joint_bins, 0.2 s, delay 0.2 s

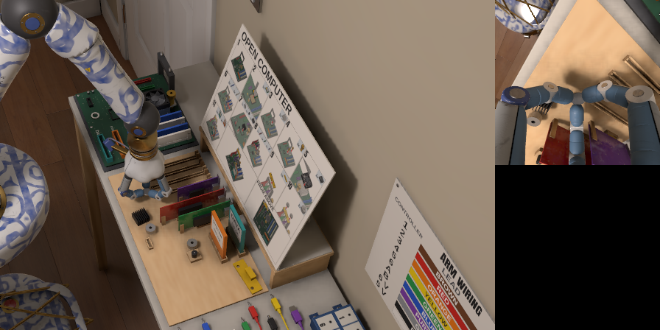R joints -14 32 -23 124 27 28 -38, 433 -41 30, 0 0 -100, 99 14 0, 14, tips 0 -14 132, 14 7 133, -14 7 133. Torso joints 522. Base. Camera 121 -1083 1516, 29 55 -78, 91 -40 6

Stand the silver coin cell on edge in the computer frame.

124 122 126 129 125 132 131 0 128 128 128 128 128 128 128 128 128 128 128 128 128
